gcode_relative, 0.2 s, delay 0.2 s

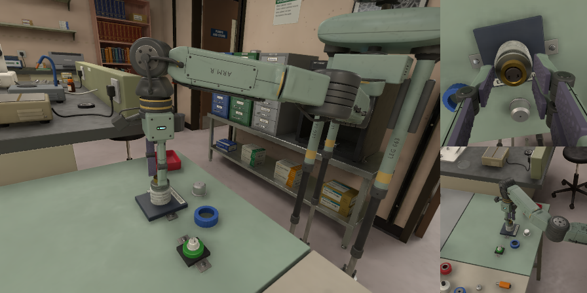R 838 -223 86, 0 0 -100, -35 -94 1, 42. Camera 1072 174 333, -69 -63 -36, -69 72 6

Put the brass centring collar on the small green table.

G91 G1 X-0.2 Y0.8 Z-0.2 A0.0 B0.0 C0.0 S2.3
